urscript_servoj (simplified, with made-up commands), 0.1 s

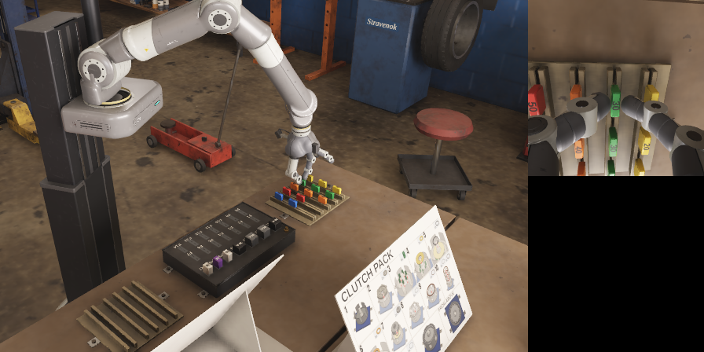R joints -2 58 22 95 -38 34 -32, 614 213 52, 5 10 -99, 44 89 11, 10, tips 0 -18 176, 30 125 157, 0 15 178, -30 125 157. Torso joints 909. Base. Camera 878 -1318 983, -21 83 -52, 97 26 2
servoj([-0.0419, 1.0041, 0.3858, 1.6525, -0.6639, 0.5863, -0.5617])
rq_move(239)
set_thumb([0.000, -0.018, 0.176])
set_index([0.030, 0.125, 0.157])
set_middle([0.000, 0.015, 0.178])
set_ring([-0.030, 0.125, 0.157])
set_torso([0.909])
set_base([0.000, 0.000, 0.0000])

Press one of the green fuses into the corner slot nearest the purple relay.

servoj([-0.0447, 1.0101, 0.3819, 1.6511, -0.6649, 0.5767, -0.5564])
rq_move(255)
set_thumb([0.000, -0.013, 0.176])
set_middle([0.000, 0.011, 0.178])
set_ring([-0.030, 0.126, 0.156])
